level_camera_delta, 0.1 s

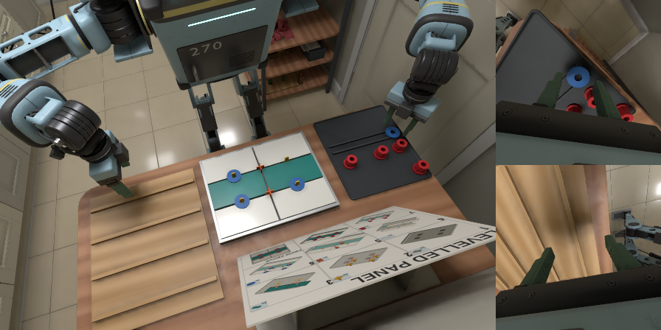R -351 595 320, 1 100 -1, -30 1 95, 81. L 376 658 492, 0 100 -1, 74 0 -68, 49. Base. Camera 701, -6 86 50, 100 7 0

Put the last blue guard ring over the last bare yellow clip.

R500500500 L499485499500500500500 B500500500
